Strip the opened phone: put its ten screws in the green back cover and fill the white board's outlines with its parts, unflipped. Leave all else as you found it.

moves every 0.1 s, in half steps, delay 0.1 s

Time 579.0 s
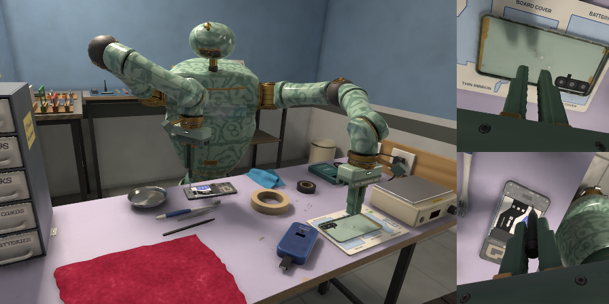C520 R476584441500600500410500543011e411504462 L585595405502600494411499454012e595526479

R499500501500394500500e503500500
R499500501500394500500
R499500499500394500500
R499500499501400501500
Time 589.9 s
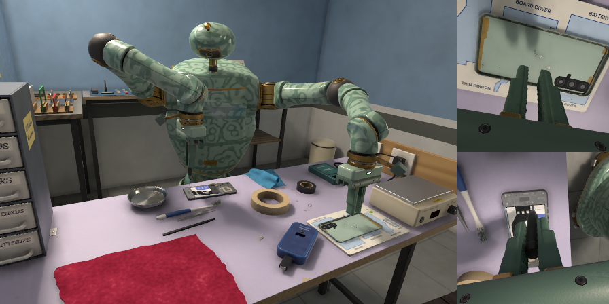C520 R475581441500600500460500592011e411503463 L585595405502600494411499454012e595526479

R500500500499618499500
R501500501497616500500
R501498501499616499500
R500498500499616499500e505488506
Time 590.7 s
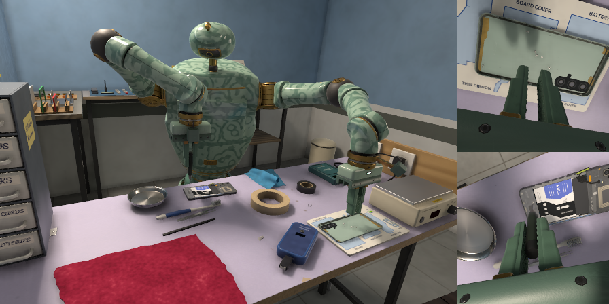C520 R475581441500600500598500521011e412500465 L585595405502600494411499454012e595526479

R501500501500616500500
R500500503497616500500
R499498501497616500500e510486508
R499498501499618499500
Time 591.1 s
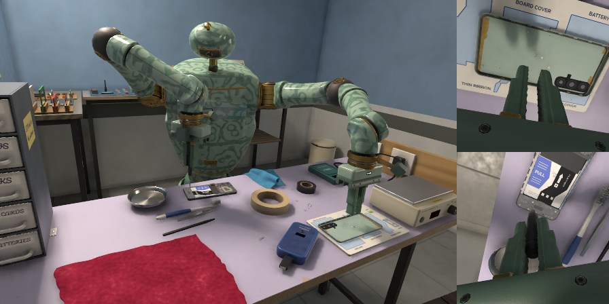C520 R475582441500600499578500438011e413498465 L585595405502600494411499454012e595526479

R499498501499618499500
R500498500499616499500
R501498501499616499500e511486509
R500500503499608499500
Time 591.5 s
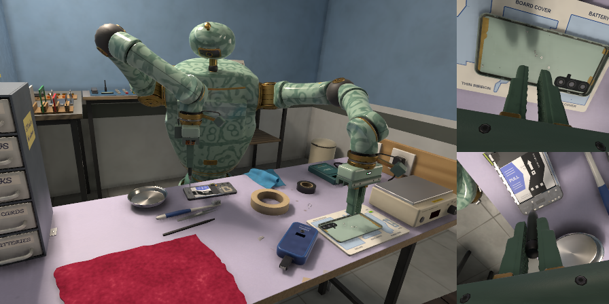C520 R475581441500600500501500400011e415496466 L585595405502600494411499454012e594526479

R499498501499568499500
hold
hold
R501500501500500500500
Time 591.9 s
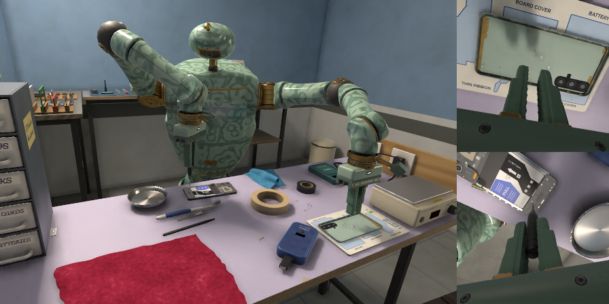C520 R475581441500600499461499408011e416494468 L585595405502600494411499454012e595526479

hold
hold
R499504501
R499510501
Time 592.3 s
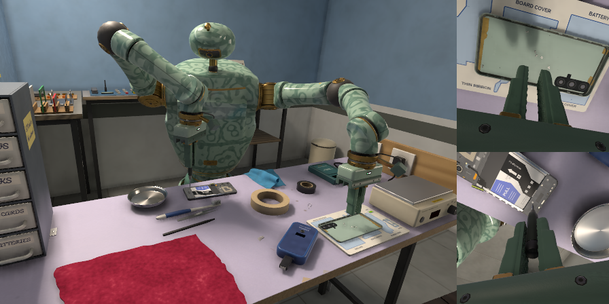C520 R475582441500600500461500408011e416494468 L585595405502600494411499454012e595526479

R499510501
R501506501
R501502501
hold
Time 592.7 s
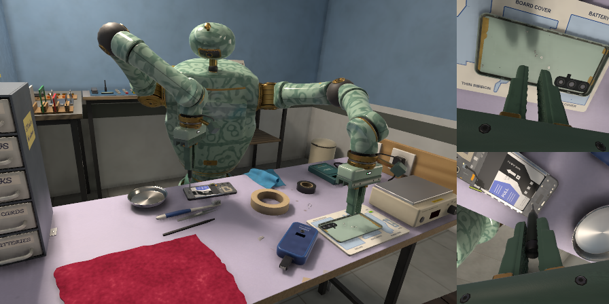C520 R475584441500600499461499408011e417495467 L585595405502600494411499454012e595526479

hold
hold
R499498501
R500496503
